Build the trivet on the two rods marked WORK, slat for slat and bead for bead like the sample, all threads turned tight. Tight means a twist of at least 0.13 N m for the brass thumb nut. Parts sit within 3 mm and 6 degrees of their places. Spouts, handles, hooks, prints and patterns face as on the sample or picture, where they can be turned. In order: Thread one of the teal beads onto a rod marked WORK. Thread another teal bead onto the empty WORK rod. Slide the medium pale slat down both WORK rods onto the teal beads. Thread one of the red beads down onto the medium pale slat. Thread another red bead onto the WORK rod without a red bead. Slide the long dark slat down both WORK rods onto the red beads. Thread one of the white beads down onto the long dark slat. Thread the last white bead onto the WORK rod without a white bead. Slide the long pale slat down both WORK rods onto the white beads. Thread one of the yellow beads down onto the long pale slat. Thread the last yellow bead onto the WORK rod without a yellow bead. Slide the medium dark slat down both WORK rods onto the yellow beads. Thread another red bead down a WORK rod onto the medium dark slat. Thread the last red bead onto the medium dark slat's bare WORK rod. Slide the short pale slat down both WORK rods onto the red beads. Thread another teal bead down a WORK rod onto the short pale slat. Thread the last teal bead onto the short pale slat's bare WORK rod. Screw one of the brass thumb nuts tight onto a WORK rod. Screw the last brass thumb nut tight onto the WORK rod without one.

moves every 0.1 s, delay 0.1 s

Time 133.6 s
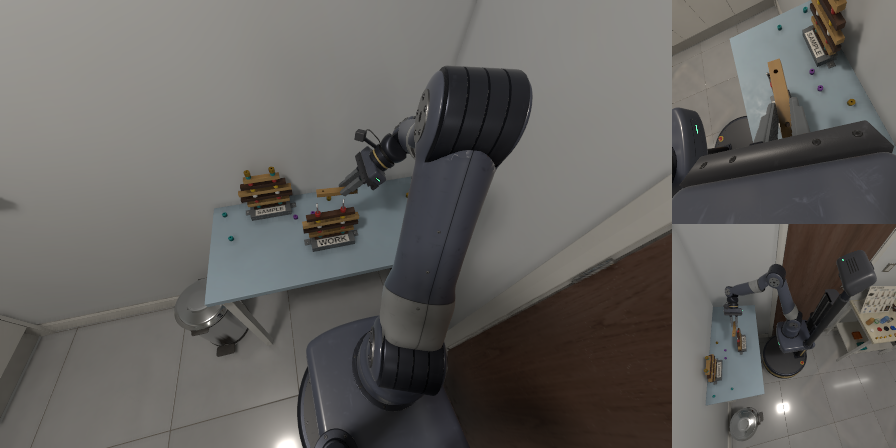C551 R502621379431571489484499599018e536532316 E486553

R495508495500497500500
hold
R500499500
hold
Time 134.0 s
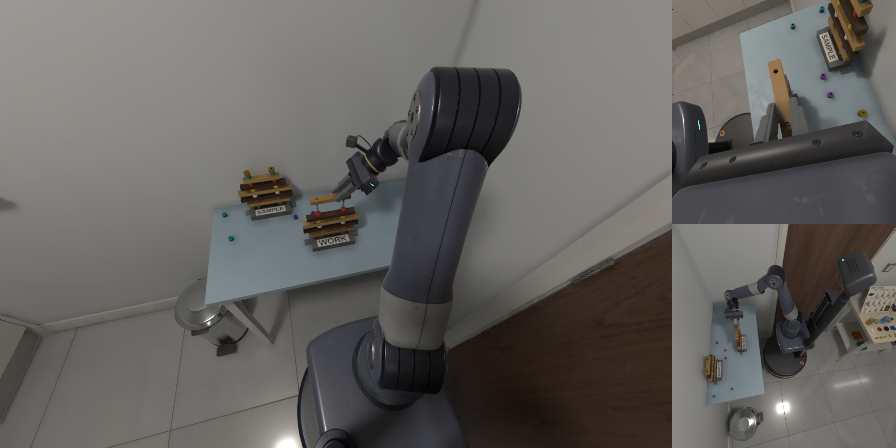C551 R499624376431571485477499597018e534532317 E486553

R500500499
R501504499
R500510499
R500516499
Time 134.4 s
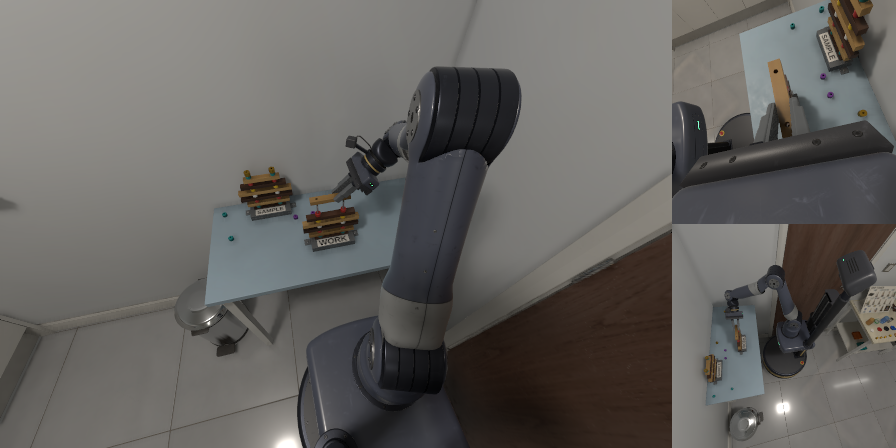C551 R499625376431571485477499597018e534533318 E486553

R500520499
R501520500
R501517500500500500515
R500510499
